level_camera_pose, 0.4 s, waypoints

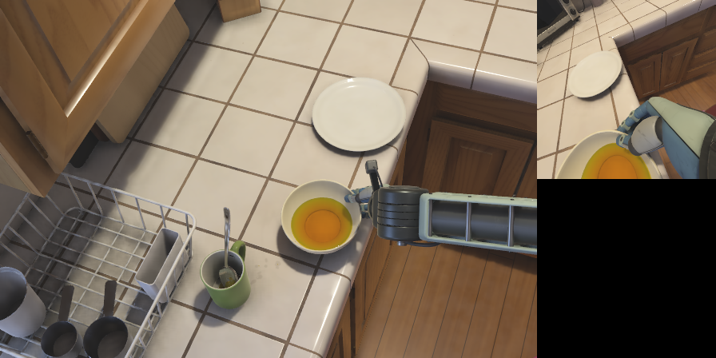R 37 1054 627, -74 58 34, 66 54 52, 1, tips 12 35 104, 18 44 105, 2 53 105, -10 47 102, -23 46 92. Camera 1117, -10 84 54, 99 11 0
R509764407426558534566554552001t500500500i500500500m500500500r500500500l500500500

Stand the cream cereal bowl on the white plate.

R509757407425558533565555552000t506530483i498486493m502488495r501494497l500498499
